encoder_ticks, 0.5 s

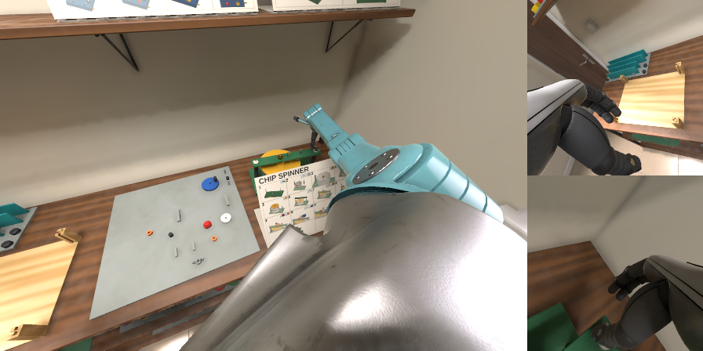R joints 26 52 6 45 8 -72 69, 341 -764 164, 0 1 -100, -17 -99 -1, 49, tips 16 16 124, 24 80 125, 6 80 125. L joints 47 71 -14 122 65 -102 45, 412 402 463, 0 0 -100, -97 -26 0, 60, tips 15 -9 125, 23 -84 126, 7 -85 126. Torso joints 497. Base. Head -49 48. Camera 74 -59 703, 45 -51 -74, -75 -66 0
2348,2637,2114,2564,2140,1226,2838,49,16,16,124,24,80,125,6,80,125,2587,2855,1890,3431,2783,889,2563,60,15,-9,125,23,-84,126,7,-85,126,497,0,0,2048,1496,2590

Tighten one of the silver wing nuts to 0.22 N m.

2333,2636,2119,2588,2138,1213,2847,47,16,19,124,24,81,125,6,81,125,2587,2855,1890,3431,2783,889,2563,60,15,-9,125,23,-83,125,7,-85,126,497,0,0,2048,1496,2590
